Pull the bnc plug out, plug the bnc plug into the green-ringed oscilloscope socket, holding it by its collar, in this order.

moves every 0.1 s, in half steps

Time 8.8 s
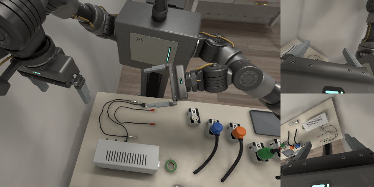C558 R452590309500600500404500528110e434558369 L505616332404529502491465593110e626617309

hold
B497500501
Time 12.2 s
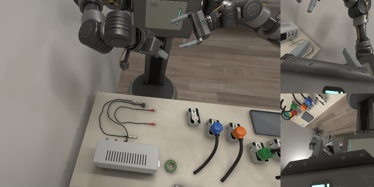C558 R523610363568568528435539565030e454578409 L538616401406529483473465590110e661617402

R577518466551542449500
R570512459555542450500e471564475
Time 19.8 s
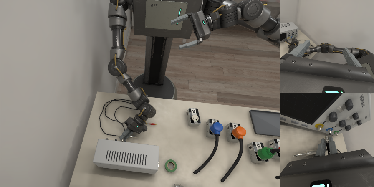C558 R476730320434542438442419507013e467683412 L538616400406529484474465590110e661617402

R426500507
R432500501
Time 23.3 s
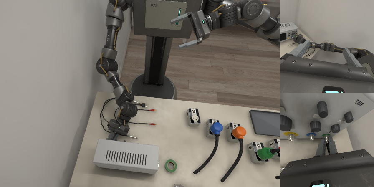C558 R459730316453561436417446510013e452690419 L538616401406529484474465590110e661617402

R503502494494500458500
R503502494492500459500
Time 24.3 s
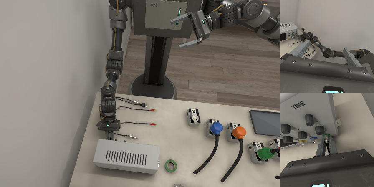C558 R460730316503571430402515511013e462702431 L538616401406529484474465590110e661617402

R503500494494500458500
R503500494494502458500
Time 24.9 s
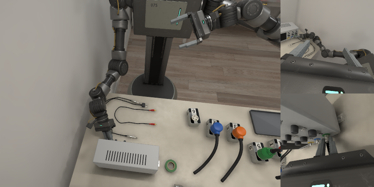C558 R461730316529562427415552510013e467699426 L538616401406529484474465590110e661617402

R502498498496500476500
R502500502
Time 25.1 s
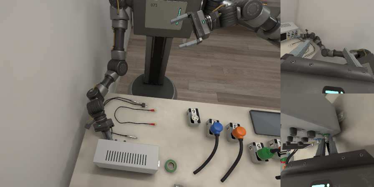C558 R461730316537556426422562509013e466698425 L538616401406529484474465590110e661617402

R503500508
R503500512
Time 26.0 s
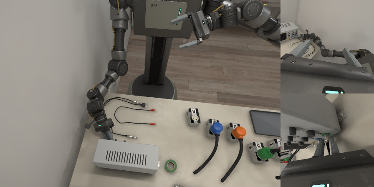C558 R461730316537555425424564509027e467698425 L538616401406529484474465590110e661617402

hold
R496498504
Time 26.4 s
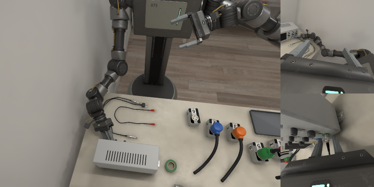C558 R460729317537555426423564509032e466698426 L538616400406529484474465590110e661617402

R487472535502500516500
R486462546502500524500
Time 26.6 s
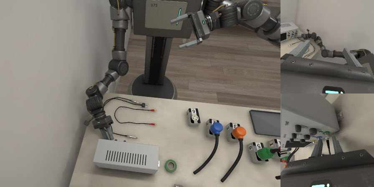C558 R459727319536557426421561509032e468700427 L538616401406529484474465590110e661617402

R485456552505500530500
R489448555506500536500
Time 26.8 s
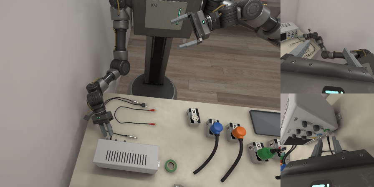C558 R458722325529561426415552510032e470702430 L538616401406529484474465590110e661617402

R494444557506500538500
R503446550506500536500
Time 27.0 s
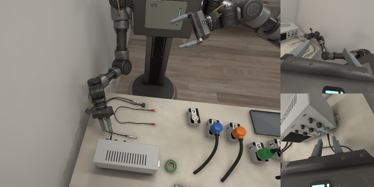C558 R457717331521566427409540511032e473704432 L538616401406529484474465590110e661617402

R506454542505500534500
R508472523502500522500
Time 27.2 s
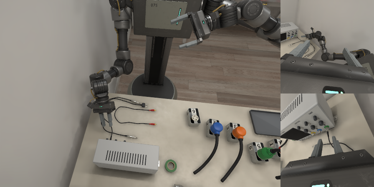C558 R457712335512569428405529512032e475704433 L538616401406529484474465590110e661617402

R505490510
hold
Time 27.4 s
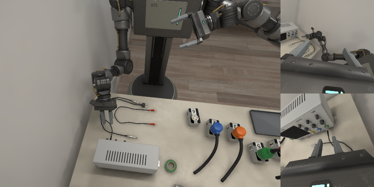C558 R458711336509569429404525512032e475705435 L538616401406529484474465590110e661617402

hold
hold
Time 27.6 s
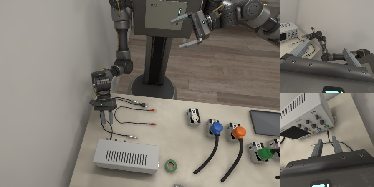C558 R458711336510569429404525512032e475705434 L538616401406529484474465590110e661617402

hold
hold
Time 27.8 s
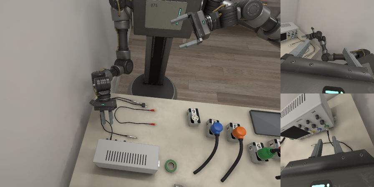C558 R458711336510569429404525512032e475705434 L538616401406529484474465590110e661617402

hold
hold
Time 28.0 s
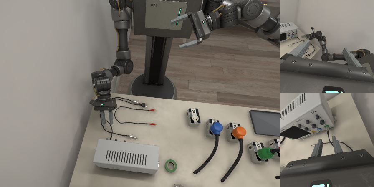C558 R458711336510569429404526512032e475705434 L538616401406529484474465590110e661617402

hold
hold
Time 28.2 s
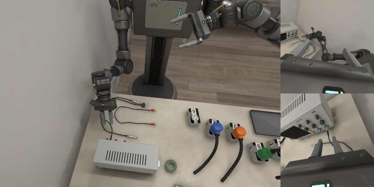C558 R458711336510569429404526512032e475705434 L538616401406529484474465590110e661617402

done
